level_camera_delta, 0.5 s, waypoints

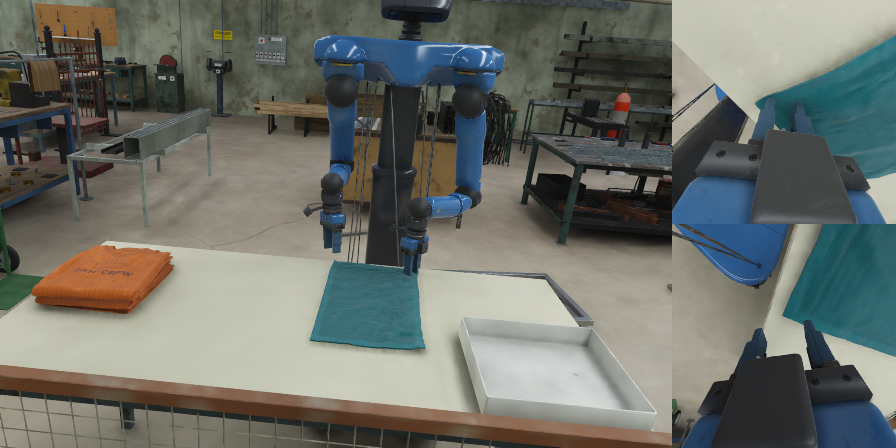R 30 675 1598, 6 99 -12, 46 -13 -88, 55. L 303 720 1543, 0 100 0, -73 0 -68, 26. Base. Camera 736, 2 35 94, 100 -6 0

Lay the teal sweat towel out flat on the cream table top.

R500500500 L507502507500500500501 B500500500
